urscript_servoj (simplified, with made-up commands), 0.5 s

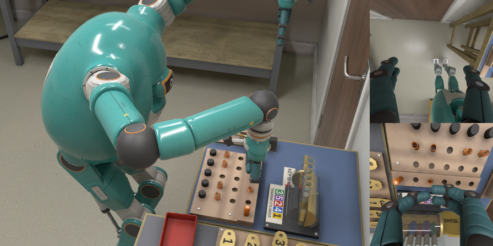R joints 115 88 -82 106 108 -88 -55, 476 -303 68, 0 4 -100, -15 99 4, 0, tips 0 -10 129, 12 7 130, -12 7 130. L joints 129 72 -75 91 -67 106 -38, 495 223 203, 0 0 -100, 0 -100 0, 126, tips 0 75 145, 12 -74 147, -12 -74 147. Torso joints 415. Base. Camera 492 -1180 974, -17 74 -65, 98 22 0
right: servoj([2.0026, 1.5330, -1.4258, 1.8584, 1.8787, -1.5401, -0.9532])
right: rq_move(255)
right: set_thumb([0.000, -0.010, 0.129])
right: set_index([0.012, 0.007, 0.130])
right: set_middle([-0.012, 0.007, 0.130])
left: servoj([2.2547, 1.2547, -1.3141, 1.5910, -1.1630, 1.8562, -0.6672])
left: rq_move(0)
left: set_thumb([0.000, 0.075, 0.145])
left: set_index([0.012, -0.074, 0.147])
left: set_middle([-0.012, -0.074, 0.147])
set_torso([0.415])
set_base([0.000, 0.000, 0.0000])

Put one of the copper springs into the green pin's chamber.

right: servoj([1.9088, 1.5432, -1.4468, 1.9238, 1.8156, -1.4346, -0.9290])
right: rq_move(219)
right: set_thumb([0.000, -0.017, 0.129])
right: set_index([0.012, 0.016, 0.131])
right: set_middle([-0.012, 0.017, 0.130])
